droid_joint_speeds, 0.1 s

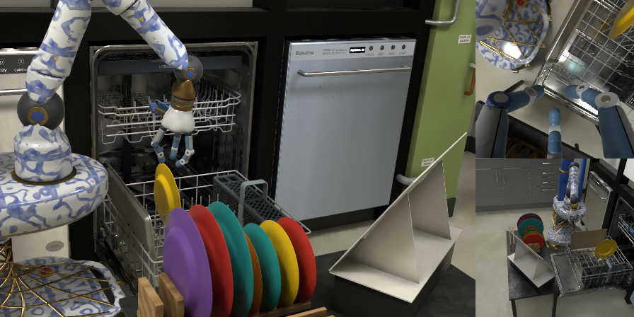R joints 19 14 6 123 4 50 -15, 385 -57 654, -11 11 -99, 99 0 -11, 35, tips 0 -26 146, 22 13 146, -22 13 146. Torso joints 239. Base. Camera -203 -1510 1264, 45 82 -36, 89 -46 6

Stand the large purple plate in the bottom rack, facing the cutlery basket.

[0.47, -0.13, -0.25, -0.09, 0.01, 0.30, -0.71, 0.75, 0.000, 0.000, 0.000, 0.000, 0.000, 0.000, 0.000, 0.000, 0.000, 0.000, 0.000, 0.000, 0.00]
